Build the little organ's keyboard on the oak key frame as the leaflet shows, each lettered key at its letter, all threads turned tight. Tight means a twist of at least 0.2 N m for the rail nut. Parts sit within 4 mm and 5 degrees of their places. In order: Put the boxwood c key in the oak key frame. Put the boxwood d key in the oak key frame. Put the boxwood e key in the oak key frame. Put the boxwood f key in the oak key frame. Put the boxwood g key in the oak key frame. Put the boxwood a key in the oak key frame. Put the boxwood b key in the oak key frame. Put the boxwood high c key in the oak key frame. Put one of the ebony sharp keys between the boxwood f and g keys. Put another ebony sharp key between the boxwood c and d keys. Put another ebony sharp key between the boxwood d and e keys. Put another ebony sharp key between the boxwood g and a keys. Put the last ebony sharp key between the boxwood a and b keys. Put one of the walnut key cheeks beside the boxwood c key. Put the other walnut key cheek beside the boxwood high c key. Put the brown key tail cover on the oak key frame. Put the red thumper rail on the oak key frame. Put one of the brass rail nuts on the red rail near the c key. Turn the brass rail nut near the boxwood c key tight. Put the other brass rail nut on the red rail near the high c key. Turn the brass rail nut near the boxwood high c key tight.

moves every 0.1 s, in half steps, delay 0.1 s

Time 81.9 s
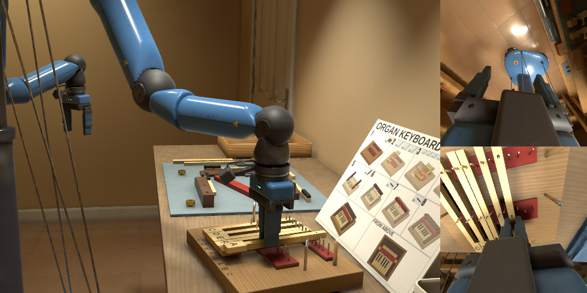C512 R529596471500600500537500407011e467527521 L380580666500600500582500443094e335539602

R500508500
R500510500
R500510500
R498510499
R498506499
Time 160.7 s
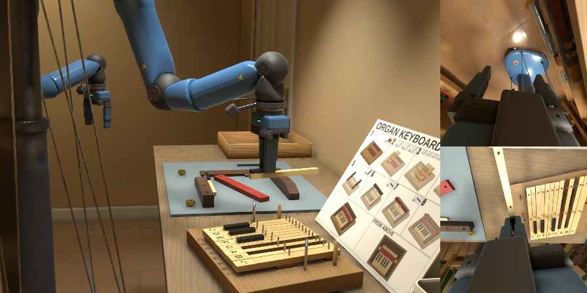C512 R532572520500600500537500407010e469532565 L389581702500600500582500443094e344539638

B471485500
B465481500
B461479500
B459479500
B459479500
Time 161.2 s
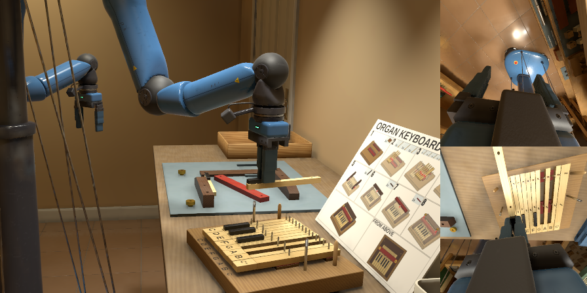C512 R529572498500600500537500407010e466532546 L386580680500600500582500443094e341539619

B462480500
B466482500
B471485500
B478488500
B486492500
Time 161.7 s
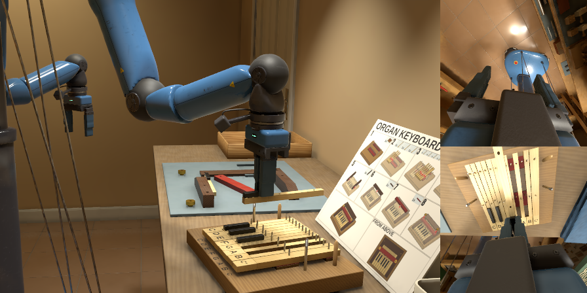C512 R526572476500600500537500407010e463532523 L383580658500600500582500443094e338539596

hold
hold
hold
hold
hold
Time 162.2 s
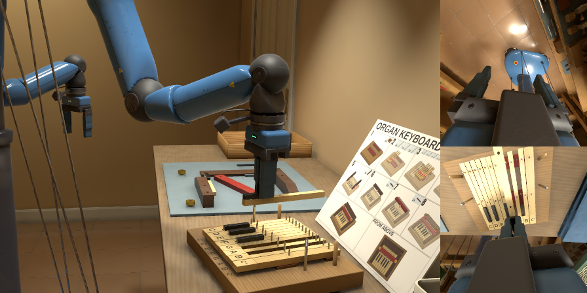C512 R526572475500600500537500407010e463532519 L383580657500600500582500443094e338539592

hold
hold
hold
hold
hold
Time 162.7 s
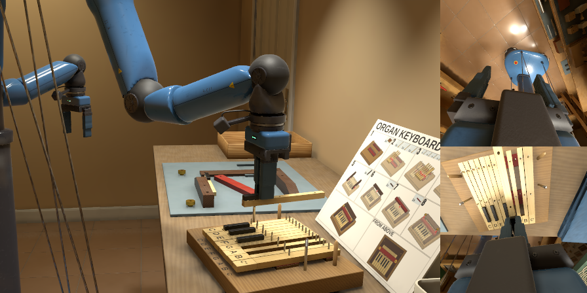C512 R526572474500600500537500407010e463532519 L383580656500600500582500443094e338539592

R499520502
R499544497
R499556497
R501558498
R500546500
